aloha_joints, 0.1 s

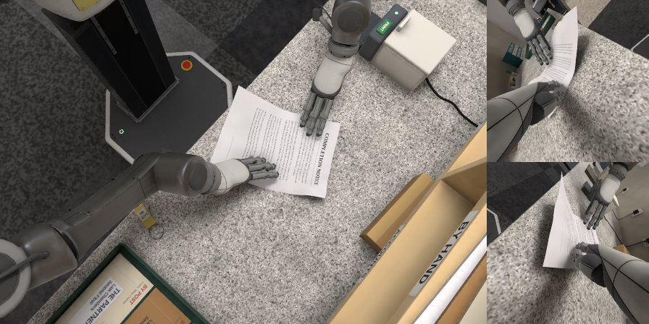R joints 67 56 -112 122 17 -38 37, 500 -147 25, 22 -26 -94, 25 95 -20, 40, tips 30 105 101, 29 155 105, 5 166 110, -19 156 105. L joints 79 58 -131 109 -14 -14 66, 524 203 15, 26 20 -94, -16 97 16, 39, tips 30 -105 101, 29 -155 105, 4 -166 110, -19 -156 105. Torso joints 850. Camera 623 -233 953, -15 17 -97, 75 66 -1
[1.372, 1.004, -2.292, 1.902, -0.245, -0.243, 1.157, 0.38, 0.030, -0.105, 0.101, 0.029, -0.155, 0.105, 0.004, -0.166, 0.110, -0.019, -0.156, 0.105, 1.169, 0.973, -1.955, 2.123, 0.305, -0.660, 0.643, 0.38, 0.030, 0.105, 0.101, 0.029, 0.155, 0.105, 0.005, 0.166, 0.110, -0.019, 0.156, 0.105, 0.850]

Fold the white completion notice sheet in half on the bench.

[1.384, 0.995, -2.307, 1.890, -0.295, -0.235, 1.218, 0.37, 0.030, -0.104, 0.101, 0.029, -0.155, 0.104, 0.004, -0.166, 0.110, -0.019, -0.156, 0.105, 1.156, 0.969, -1.953, 2.114, 0.296, -0.656, 0.641, 0.38, 0.030, 0.105, 0.101, 0.029, 0.155, 0.104, 0.004, 0.165, 0.110, -0.019, 0.156, 0.105, 0.842]
